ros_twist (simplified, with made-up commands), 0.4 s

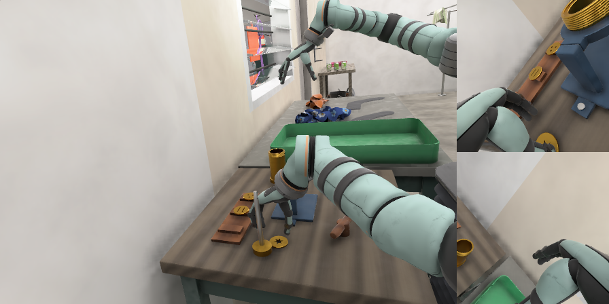R 540 -277 294, 0 0 -100, 100 0 0, 81, tips 13 -10 103, 18 89 104, 3 90 105. L 575 154 27, 0 0 -100, -96 27 0, 47, tips 13 -10 104, 18 -69 105, 3 -70 105. Camera 459 694 391, 32 -89 -31, -95 -29 -14

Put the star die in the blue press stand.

right_twist: {linear: {x: 0.000, y: 0.000, z: 0.000}, angular: {x: 0.00, y: 0.00, z: 0.00}}
right_gripper: {position: 0.081}
right_thumb: {thumb_x: 0.000, thumb_y: 0.000, thumb_z: 0.000}
right_index: {index_x: 0.000, index_y: 0.000, index_z: 0.000}
right_middle: {middle_x: 0.000, middle_y: 0.000, middle_z: 0.000}
left_twist: {linear: {x: -0.007, y: 0.008, z: 0.002}, angular: {x: 0.00, y: -0.02, z: -0.10}}
left_gripper: {position: 0.041}
left_thumb: {thumb_x: 0.000, thumb_y: -0.011, thumb_z: 0.000}
left_index: {index_x: 0.000, index_y: 0.007, index_z: 0.000}
left_middle: {middle_x: 0.000, middle_y: 0.006, middle_z: 0.000}
